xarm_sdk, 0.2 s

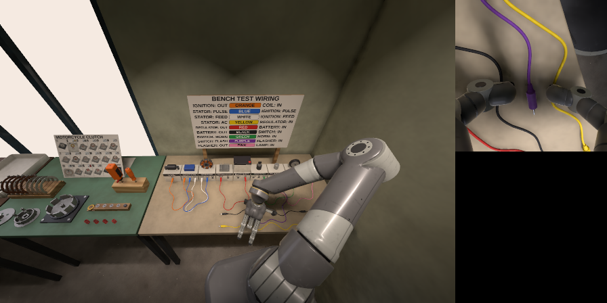R 382 -93 14, -3 2 -100, -77 64 3, 33, tips 0 -29 158, 30 125 157, 0 27 160, -30 125 157. Base. Camera 21 137 907, 71 -17 -68, -23 -97 0
arm.set_servo_cartesian([382.2, -93.5, 13.6, 178.1, 0.1, -129.8])
arm.set_gripper_position(183)
arm.move_thumb(0.0, -28.9, 158.0)
arm.move_index(30.3, 124.7, 156.9)
arm.move_middle(0.0, 27.1, 160.4)
arm.move_ring(-30.3, 124.5, 157.1)
base.move(0.0, 0.0, 0.0)

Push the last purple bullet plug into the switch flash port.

arm.set_servo_cartesian([382.2, -93.5, 5.5, 178.2, 0.1, -129.8])
arm.set_gripper_position(143)
arm.move_thumb(0.0, -26.2, 158.0)
arm.move_middle(0.0, 22.1, 160.4)
base.move(-0.1, 0.0, 0.0)
